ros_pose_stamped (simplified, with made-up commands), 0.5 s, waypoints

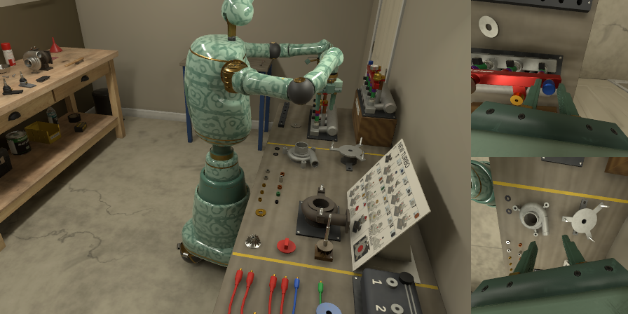R 434 -252 261, -1 0 -100, 100 5 -1, 50. L 579 273 176, 0 1 -100, 44 90 1, 32. Base. Camera -70 -1654 851, 7 86 -50, 100 -8 0
right_pose: {position: {x: 0.4340, y: -0.2523, z: 0.2610}, orientation: {x: -0.689, y: -0.725, z: 0.004, w: 0.002}}
right_gripper: {position: 0.0497}
left_pose: {position: {x: 0.5788, y: 0.2733, z: 0.1764}, orientation: {x: 0.224, y: 0.974, z: 0.003, w: 0.000}}
left_gripper: {position: 0.0321}
base: {forward: 0.0000, left: 0.0000, turn_left: 0.000}

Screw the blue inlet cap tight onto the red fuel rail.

right_pose: {position: {x: 0.4338, y: -0.2522, z: 0.2612}, orientation: {x: -0.689, y: -0.725, z: 0.004, w: 0.002}}
left_pose: {position: {x: 0.5788, y: 0.2731, z: 0.1768}, orientation: {x: -0.290, y: 0.957, z: 0.003, w: -0.001}}
base: {forward: -0.0001, left: -0.0002, turn_left: 0.000}
